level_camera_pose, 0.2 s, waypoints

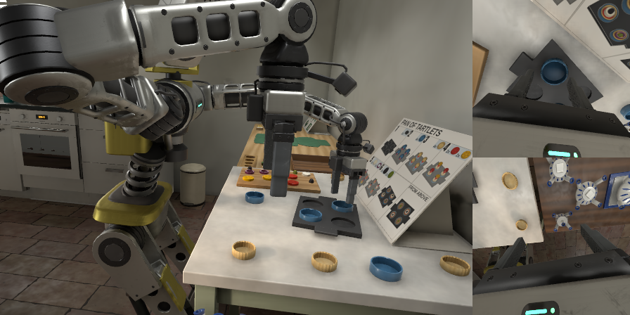R 62 131 424, 0 100 0, -1 0 -100, 110. L 326 308 821, 0 100 0, 25 0 -97, 67. Base. Camera 362, 1 25 97, 100 -5 0
R515533356500600500499500400110 L581577455500600500525500403067 B500500500

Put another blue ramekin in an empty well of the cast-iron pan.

L579569461500600500525500403068
